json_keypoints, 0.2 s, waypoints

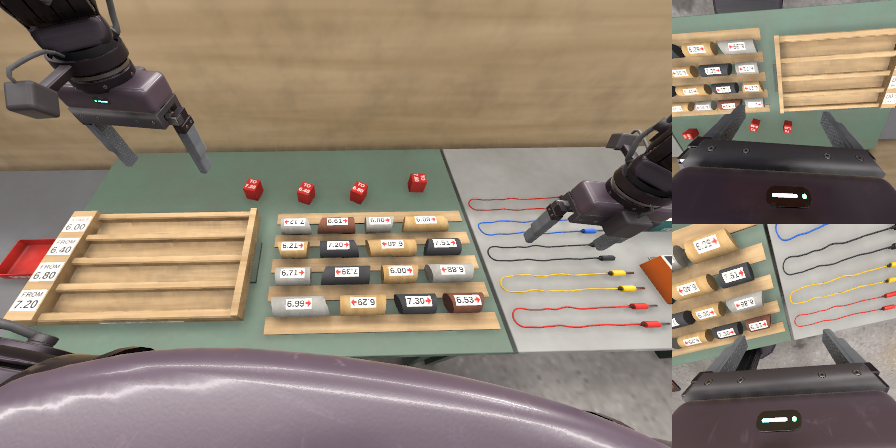R 409 -367 257, 0 0 -100, -1 -100 0, 110. L 388 303 384, 0 0 -100, 0 100 0, 110. Base. Head 7 56. Camera 125 12 654, 55 7 -83, 12 -99 0
{"right": {"points": [409.0, -366.3, 377.5, 409.6, -301.5, 257.3, 408.6, -431.5, 257.6]}, "left": {"points": [388.9, 303.7, 503.9, 388.5, 368.4, 383.7, 388.4, 238.4, 384.0]}, "base": [0.0, 0.0, 0.000], "head": [0.124, 0.977]}

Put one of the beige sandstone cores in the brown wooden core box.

{"right": {"points": [408.9, -366.7, 377.3, 409.4, -301.8, 257.2, 408.4, -431.8, 257.4]}, "left": {"points": [388.5, 303.2, 504.1, 388.2, 368.0, 384.0, 388.2, 238.0, 384.2]}, "base": [9.0, 22.9, -0.048]}
